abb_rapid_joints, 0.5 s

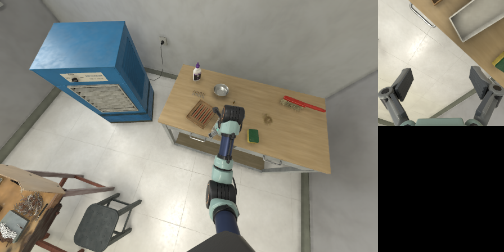R joints 35 22 93 0 -115 -35, 373 -265 331, 0 0 -100, 0 -100 0, 96. Torso joints 389. Base. Camera 250 -24 998, 33 -15 -93, -43 -90 0
MoveAbsJ [35.3,22.1,92.9,-0.2,-115.1,-35.4], vmax, fine, tool0;
g_MoveTo 96.0;
Set_torso [389.4];
Set_base [0.0,0.0,0.0];

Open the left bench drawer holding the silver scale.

MoveAbsJ [35.3,22.1,93.0,0.0,-115.1,-35.3], vmax, fine, tool0;
Set_base [-8.1,-85.5,17.7];
